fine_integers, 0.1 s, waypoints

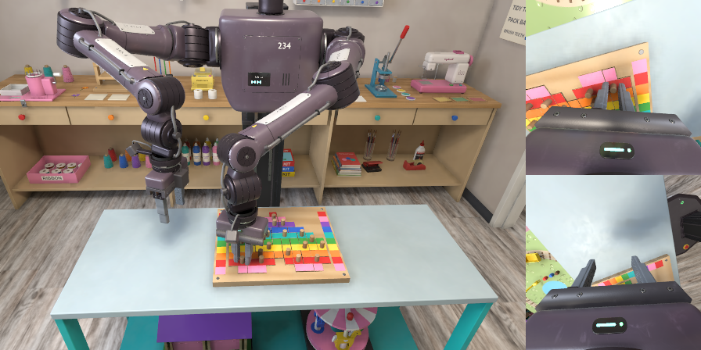R 449 -258 126, 0 0 -100, -94 35 0, 66. L 526 -89 32, 0 0 -100, -33 -94 0, 17. Base. Camera 1133 -96 651, -84 7 -53, 6 100 3
44938,-25816,12569,17937,-25772,38,6576,52616,-8886,3236,-30939,5314,47,1747,0,0,0

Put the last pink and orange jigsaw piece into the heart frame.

44924,-25810,12595,18036,-25697,24,6576,52595,-8898,4437,-30993,5181,126,1748,-18,-24,-1
